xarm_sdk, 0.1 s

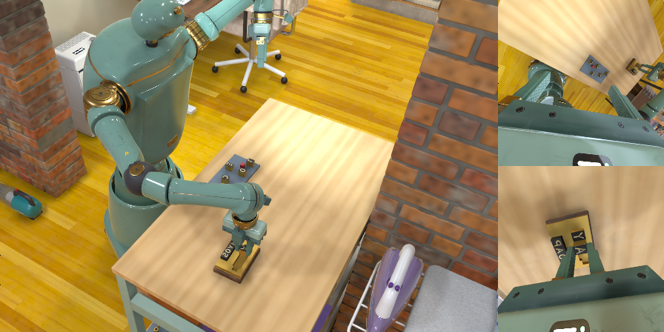R 651 -343 65, 1 0 -100, 100 4 1, 23. L 411 185 310, 22 -31 -92, 35 -86 37, 110. Base. Camera 1021 -1075 1185, -32 64 -70, 87 49 4
right.set_servo_cartesian([650.7, -343.1, 65.1, 179.2, 0.1, 92.1])
right.set_gripper_position(180)
left.set_servo_cartesian([410.9, 184.8, 309.7, 157.9, -4.6, 23.8])
left.set_gripper_position(850)
base.move(0.0, 0.0, 0.0)

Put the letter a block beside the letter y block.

right.set_servo_cartesian([650.5, -343.7, 57.5, 179.2, 0.1, 92.1])
right.set_gripper_position(2)
left.set_servo_cartesian([410.8, 184.9, 309.8, 157.9, -4.6, 23.8])
base.move(0.0, 0.1, 0.0)
